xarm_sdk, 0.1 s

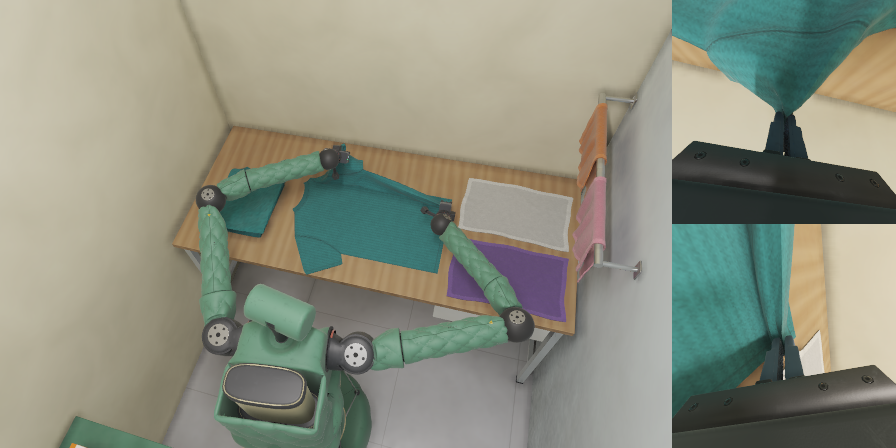R 815 -534 856, 81 -11 -57, 57 -7 82, 5. L 981 -59 985, 74 -10 -67, 14 99 0, 4. Base. Camera -448 -414 2698, 52 16 -84, 15 -98 -10
right.set_servo_cartesian([815.2, -534.5, 856.4, 124.9, 0.1, 82.5])
right.set_gripper_position(37)
left.set_servo_cartesian([981.3, -58.7, 984.9, -179.9, 47.9, 172.3])
left.set_gripper_position(30)
base.move(0.0, 0.0, 0.0)

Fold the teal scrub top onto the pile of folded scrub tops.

right.set_servo_cartesian([815.3, -534.5, 856.3, 124.9, 0.1, 82.4])
right.set_gripper_position(50)
left.set_servo_cartesian([985.7, -59.4, 983.7, -180.2, 47.7, 172.1])
left.set_gripper_position(10)
